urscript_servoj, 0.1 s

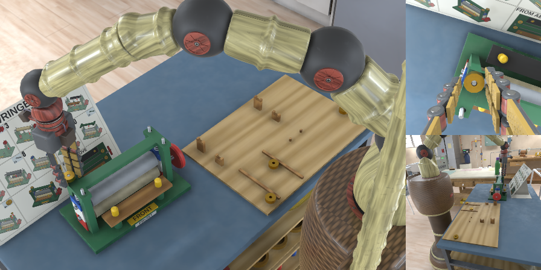R joints -33 47 21 56 0 55 -167, 668 408 1053, -1 0 -100, 33 -95 0, 35. Torso joints 407. Base. Camera -245 782 2110, 52 -47 -71, -70 -71 -4
servoj([-0.5678, 0.8162, 0.3732, 0.9835, 0.0001, 0.9681, -2.9066])
rq_move(186)
set_torso([0.407])
set_base([0.000, 0.000, 0.0000])

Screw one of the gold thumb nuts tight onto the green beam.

servoj([-0.5682, 0.8158, 0.3723, 0.9834, 0.0006, 0.9710, -2.7932])
rq_move(217)
set_base([0.000, 0.000, 0.0001])
